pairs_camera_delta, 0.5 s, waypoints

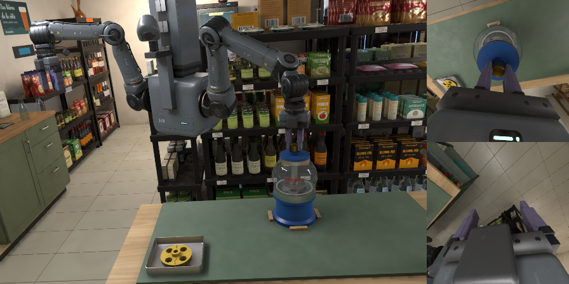R -672 -231 1394, 7 94 34, -85 -12 51, 94. L 279 13 1145, 8 94 34, 90 8 -42, 27. Base. Camera 716, -7 -94 -34

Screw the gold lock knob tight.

R: position x=+0 y=+0 z=+0 | L: position x=+0 y=+0 z=-1 rotation rx=+4.7 ry=+59.1 rz=+21.5 grip=-10 | base forward=+0 left=+0 turn_left=+0.0
